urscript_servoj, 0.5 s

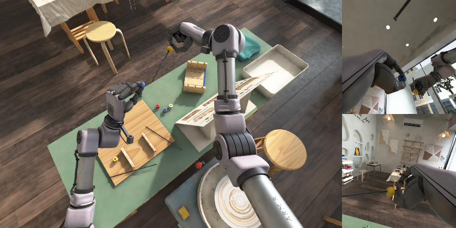R joints 53 -8 67 48 -70 -17, 724 -1 352, 8 67 -74, 76 44 47, 0, tips 15 40 108, 21 52 109, 5 44 67, -12 42 59, -27 39 54. L joints 3 10 107 146 -34 -107, 541 107 352, 75 -66 7, -5 -16 -99, 9, tips 14 -28 124, 21 -59 126, 5 -45 62, -12 -43 56, -28 -40 51. Torso joints 555. Base. Head 0 65. Camera 221 0 806, 43 0 -90, 0 -100 0
servoj([0.9211, -0.1475, 1.1736, 0.8376, -1.2251, -0.3030]) # right
rq_move(255) # right
set_thumb([0.015, 0.040, 0.108]) # right
set_index([0.021, 0.052, 0.109]) # right
set_middle([0.005, 0.044, 0.067]) # right
set_ring([-0.012, 0.042, 0.059]) # right
set_little([-0.027, 0.039, 0.054]) # right
servoj([0.0468, 0.1777, 1.8685, 2.5504, -0.5866, -1.8758]) # left
rq_move(232) # left
set_thumb([0.014, -0.028, 0.124]) # left
set_index([0.021, -0.059, 0.126]) # left
set_middle([0.005, -0.045, 0.062]) # left
set_ring([-0.012, -0.043, 0.056]) # left
set_little([-0.028, -0.040, 0.051]) # left
set_torso([0.555])
set_base([0.000, 0.000, 0.0000])
set_head([0.0000, 1.1279])

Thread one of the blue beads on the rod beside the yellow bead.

servoj([0.9212, -0.1472, 1.1736, 0.8381, -1.2261, -0.3024]) # right
set_thumb([0.017, 0.043, 0.107]) # right
set_index([0.021, 0.048, 0.107]) # right
set_ring([-0.012, 0.042, 0.058]) # right
servoj([0.0508, 0.1820, 1.8611, 2.5584, -0.5902, -1.8794]) # left
rq_move(255) # left
set_thumb([0.017, -0.040, 0.122]) # left
set_index([0.020, -0.047, 0.122]) # left
set_middle([0.005, -0.045, 0.063]) # left
set_little([-0.027, -0.040, 0.051]) # left
set_base([0.000, 0.000, 0.0002])
